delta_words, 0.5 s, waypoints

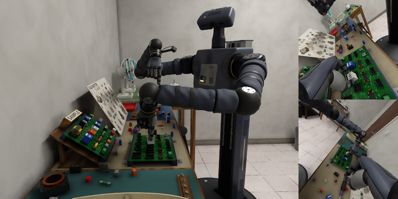R 44 139 1057, 0 100 0, -9 0 -100, 0, tips 15 37 124, 19 49 125, 6 44 68, -10 41 60, -21 40 55. L -5 318 769, 0 100 0, 16 0 -99, 8, tips 15 -30 124, 15 -62 126, 6 -45 63, -10 -43 56, -22 -42 51. Base. Camera 401, -1 21 98, 100 3 0

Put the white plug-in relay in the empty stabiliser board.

R down 1t500504499i499501500m500500500r500500500l500500501 L left 2 down 12 away 14 cw 10 close 8t501490498i501508498m500500500r500500500l501500500 B500500500
